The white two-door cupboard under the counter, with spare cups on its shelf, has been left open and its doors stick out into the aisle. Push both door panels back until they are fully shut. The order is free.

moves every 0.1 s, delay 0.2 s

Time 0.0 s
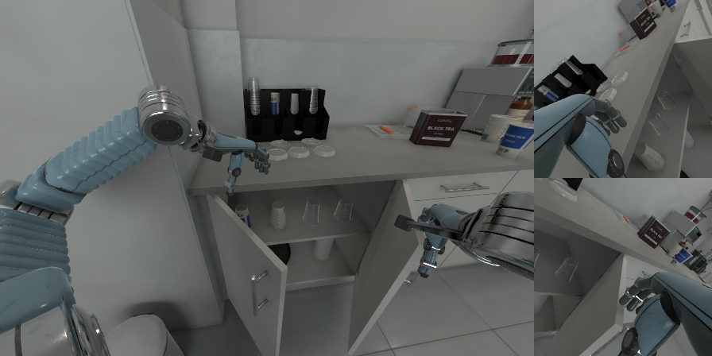C531 R584581313500600500561500579108t516523626i525655627m507655627r489656622l472656603e612544227 L488563352500600500439500421108t516477626i525345627m507345627r489344622l472344603e400552305

hold
Re500490499
Re500474498
Re498464498
Re497463497
R500498499e495463497 L500499499
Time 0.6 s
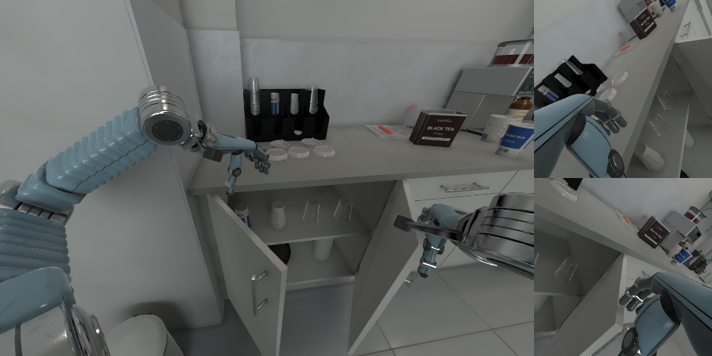C531 R584582314500600500561500579108t516523626i525655627m507655627r489656622l472656603e612538226 L488563352500600500439500421108t516477626i525345627m507345627r489344622l472344603e400552305

Re493464498
Re491465500 Le499498499
Re489467501
Re487468502
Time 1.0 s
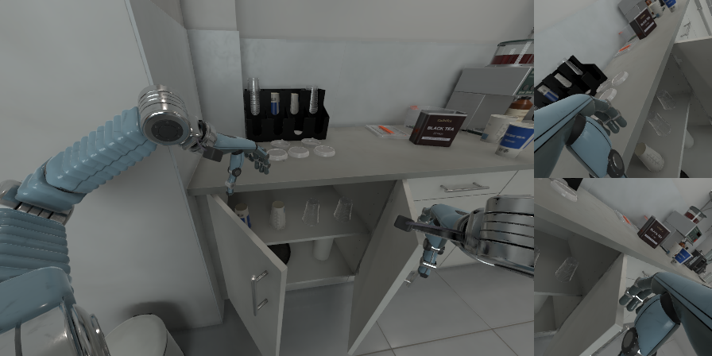C531 R584582313500600500561500579108t516523626i525655627m507655627r489656622l472656603e610523226 L488563352500600500439500421108t516477626i525345627m507345627r489344622l472344603e400552306

Re484466503
Re482467504
R501498500e482469503 L499499499
R511497499501497499500e493483492 L492503493500503500500
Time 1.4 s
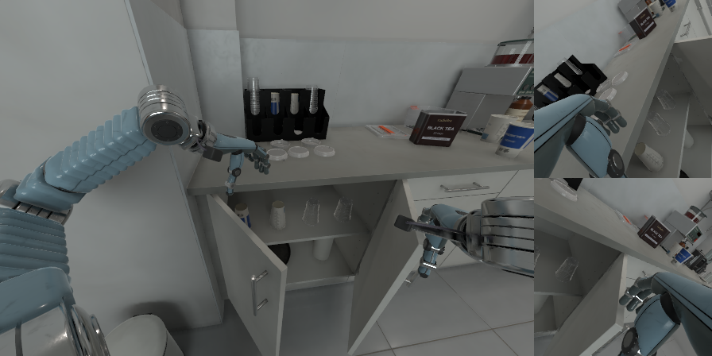C531 R584581313500600500561500579108t516523626i525655627m507655627r489656622l472656603e605508226 L488563352500600500439500421108t516477626i525345627m507345627r489344622l472344603e400552305

R522495498501493499500e506496477 L483507485501506499500
R533496497501489499500 L474511476502509498500
R540499499501486499500 L467514470502512499500
R539507502501484500500 L463517468501513499500
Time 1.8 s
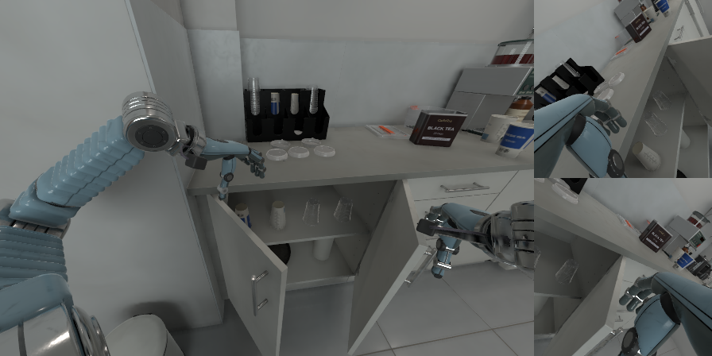C531 R591580313501600501555499584108t516523626i525655627m507655627r489656622l472656603e602500223 L483565348502600501434502425108t516477626i525345627m507345627r489344622l472344603e398559302

R533514506500484500500 L462520467501514499500
R528521509499484500500 L463524467501515499500
R523525511499484501500e499503514 L464527468500516499500
R519528513499484501500e491494529 L469534472500516499500
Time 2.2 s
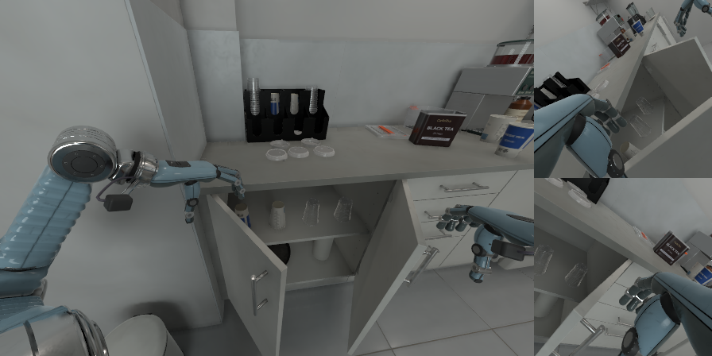C531 R606584315500600501533499594108t516523626i525655627m506655627r489656622l472656603e607506212 L468573334505600504421507439108t516477626i525345627m507345627r489344622l472344603e395581283

R517527514499485500500 L475539477500516500500e514528461
R514519513499488499500e485496539 L485534485499513500500
R510513509499492499500e495506521 L493526492499509501500
R507512505499494500500 L497521495499507501500
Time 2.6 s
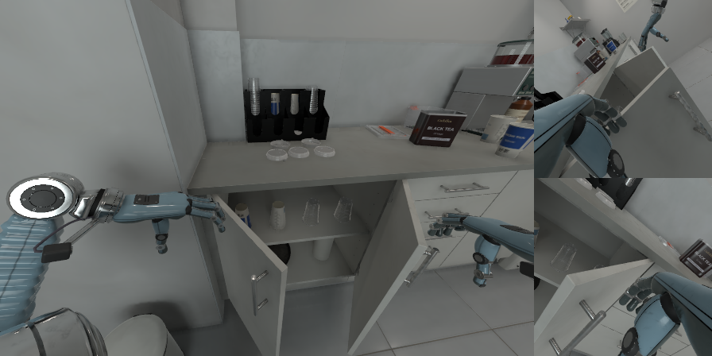C531 R615596320499600498510502599108t516523626i525655627m506655627r489656622l472656603e603504224 L456588323508600505409509459108t516477626i525345627m507345627r489344622l472344603e399597262

R506512504499494500500 L498520496499507501500
R506511505499494500500 L497521496499507501500
R509516509499491499500e503521515 L498528497500508501500
R514523512499487499500e505532519 L501538498500510501500
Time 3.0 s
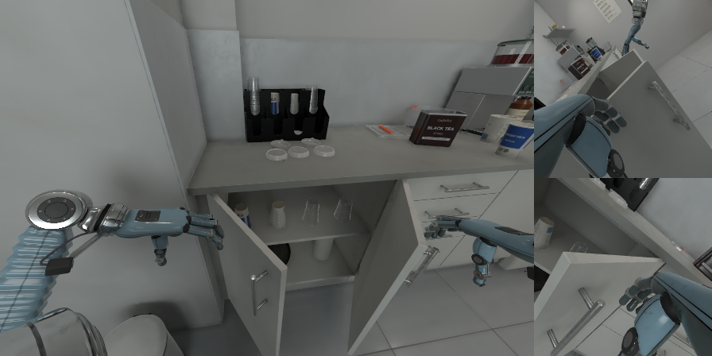C531 R617601323500600496499504600108t516523626i525655627m506655627r489656622l472656603e601506232 L454597321508600503405508470108t516477626i525345627m507345627r489344622l472344603e402601257

R514525511498487500500 L503539499499511501500e506506494
R510520509499490500500 L502531499500509501500e497498495
R505511505500495500500 L500518499500505501500e494495496
R502503502 L500506499
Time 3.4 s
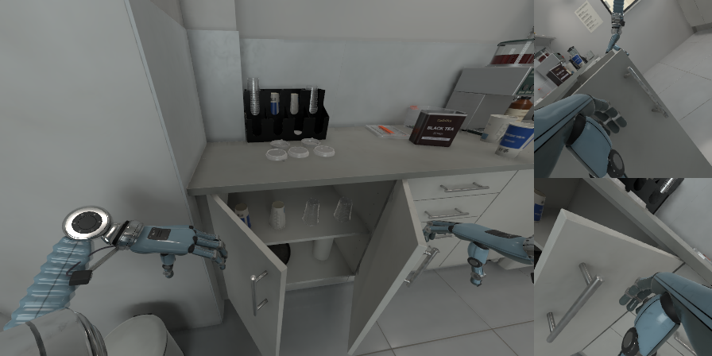C531 R623610327501600493481507598108t516523626i525655627m506655627r489656622l472656603e602518241 L454612320507600501402507484108t516477626i525345627m507345627r489344622l472344603e406604254

R500500500500500499500
hold
hold
R493499503 L505500503500497500500
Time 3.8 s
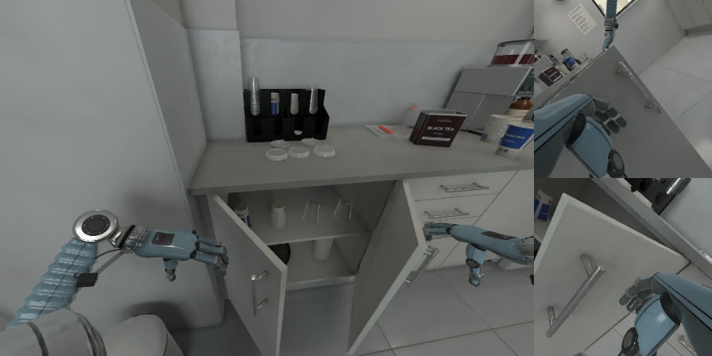C531 R624613328501600493478507597108t516523626i525655627m506655627r489656622l472656603e602523243 L455615320506600501401507487108t516477626i525345627m507345627r489344622l472344603e404603253

R484500507501501500500 L513500507500493501500
R476501510502502500500 L520500509500491501500
R473501511 L523500509500490500500
R471501513501501501500 L526500510500488500500
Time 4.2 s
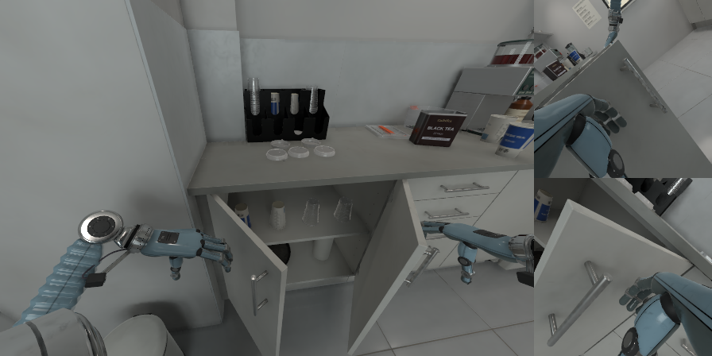C531 R619613330502600494479506598108t516523626i525655627m506655627r489656622l472656603e601522244 L458616322505600501402505480108t516477626i525345627m507345627r489344622l472344603e405604254

R467501516501501501500 L529500512500485501500
R467502519502501500500 L533500516501483501500e520515507
R470502520502501500500 L533500518501483500500e524517511
R473502521501502501500 L532500520500483500500l499499499e525516515
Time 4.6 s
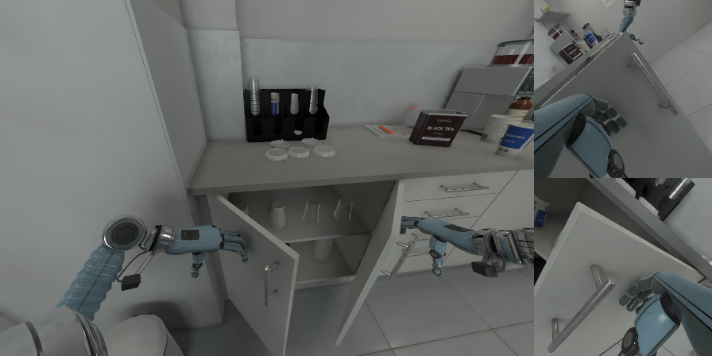C531 R606613336501600496482504598108t516523626i525655628m506655627r489656622l472656603e599520246 L470616327503600501408503461108t516477626i525345627m507345627r489344622l473345604e410607255

R474501523501502501500 L530500522500482500500e526515518
R475501525502501500500 L528500524500482500500e529514521
R476502527502501500500 L527500526500482500500l500500501e532513523
R478501528502501500500 L525500529500482501500e534511524
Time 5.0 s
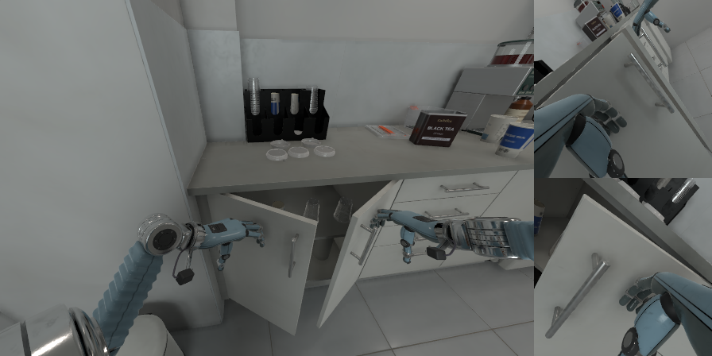C531 R594614346500600498485502599108t516523626i525655628m506655627r489656622l472656603e595521252 L484616336502600501422503438108t516477626i525345627m507345627r489344622l472345603e420614262

R480501529502501500500 L522500530500483501500e535508525
R483502530502502500500 L518500529500484500500l499499499
R485503531502502500500 L514501528500485500500l499498498
R487502529 L511501524500488501500
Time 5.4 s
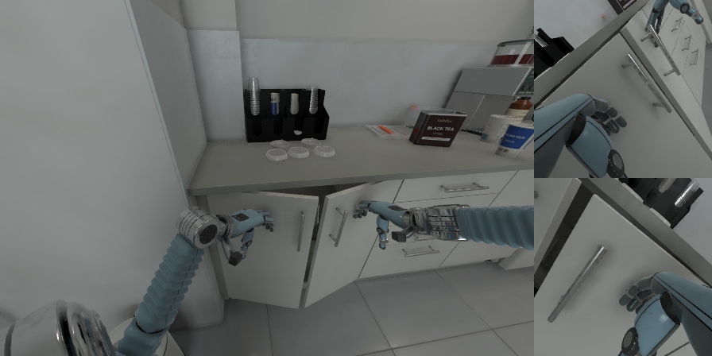C531 R585615359500600500487500599108t516523626i525655627m506655627r489656622l472656603e587525261 L494616349501600501441501419108t516477626i525345627m507345627r489344622l473346605e435619272

R490501526501501500500 L508501520500490501500
R493500520502502500500 L505500514500493500500
R496500513 L503500509500495500500
R499500507 L501499505
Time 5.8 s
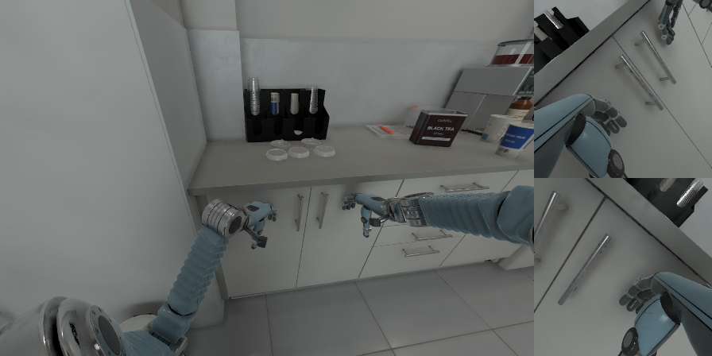C531 R580616371499600501489499599108t516523626i525655627m506655627r489656622l472656603e575532270 L498617359500600500457500410108t516477626i525345627m507345627r489344622l473347605e446620280

Rm500504499
Rm500506498
Rm499508498
R499500502m499509497
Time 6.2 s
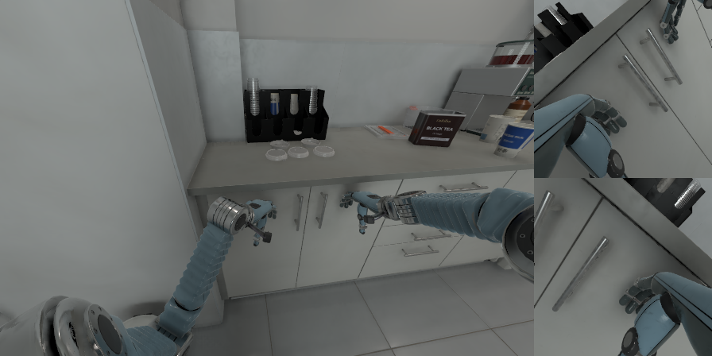C531 R579616374500600503490497599108t516523626i525655627m507649629r489656622l472656603e572535273 L499617361500600500460500409108t516477626i525345627m507345627r489344622l473347605e448620282

Rm499510497
R500500497m499512496 L499500496
R501499484m499513496 L500499484
R501496469m499512496 L500496469
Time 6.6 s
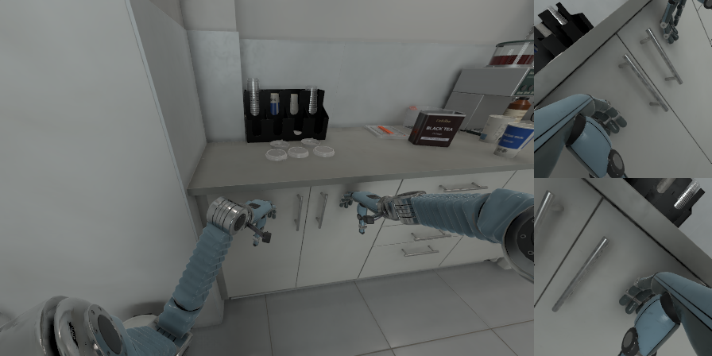C531 R579616374500600504490496599108t516523626i525655627m507650629r489656622l472656603e572535273 L498617361500600500460500409108t516477626i525345627m507345627r489344622l473347605e448620282

R501489454499500500500m500502499 L500490456e488503482
R501485454m501495502 L500490464e482498492
R500489471m501494502 L501495484e488497501
Rm500495501 L501500497e495498504
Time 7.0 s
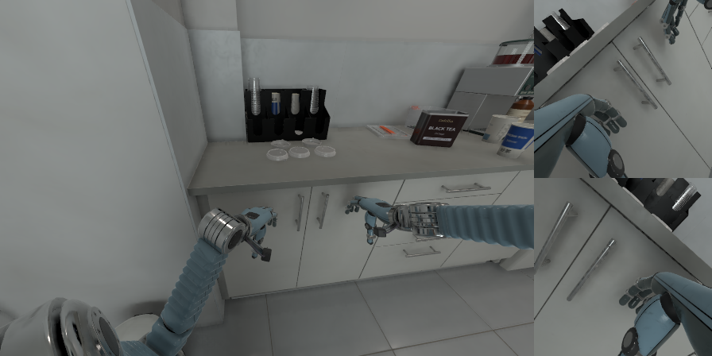C531 R580613359500600503491497600108t516523626i525655627m506661625r489656622l472656603e586527263 L498614347500600501460501409108t516477626i525345627m507345627r489344622l473347605e445621276

R499501499 Le497499504
hold
R499498500
hold
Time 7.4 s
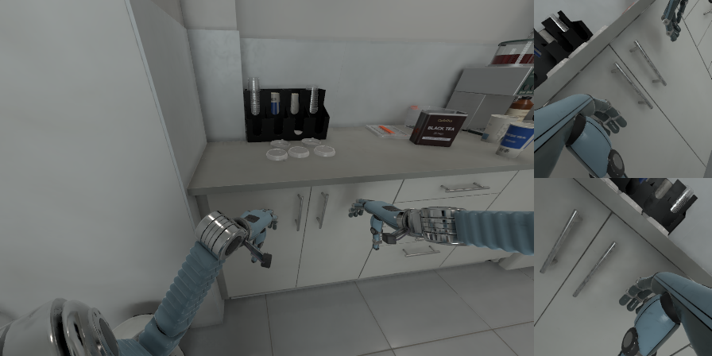C531 R580612355500600503490497599108t516523626i525655627m506655627r489656622l472656603e592524256 L498614344500600500459500409108t516477626i525345627m507345627r489344622l473347605e441620276

hold
R500500499
hold
hold
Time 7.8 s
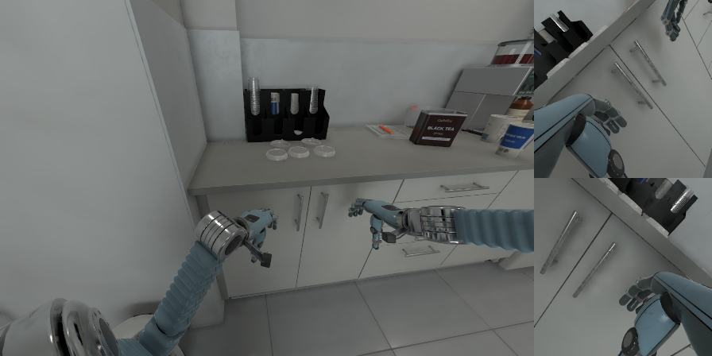C531 R579611355500600502490497599108t516523626i525655627m506655627r489656622l472656603e591523256 L498613345500600500459500409108t516477626i525345627m507345627r489344622l473347605e441620276

hold
hold
hold
hold
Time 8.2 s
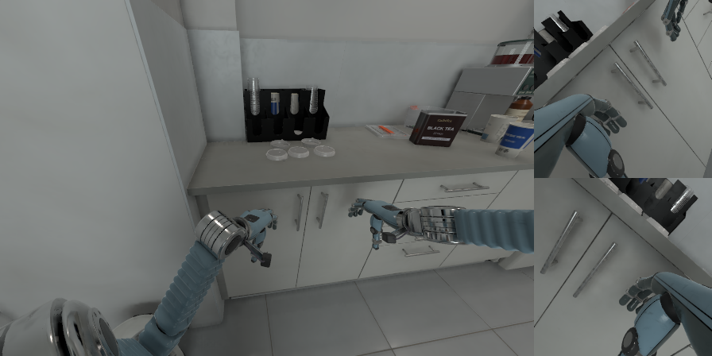C531 R579612355500600502490498599108t516523626i525655627m506655627r489656622l472656603e591523256 L498613345500600500459500409108t516477626i525345627m507345627r489344622l473347605e441620276

R500500500
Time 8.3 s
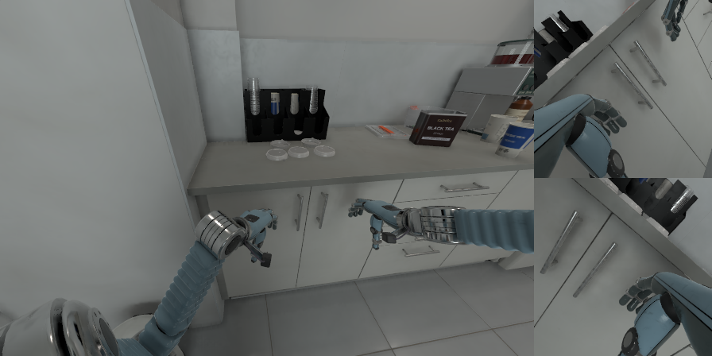C531 R579612355500600502490498599108t516523626i525655627m506655627r489656622l472656603e591523256 L498613345500600500459500409108t516477626i525345627m507345627r489344622l473347605e441620276

done
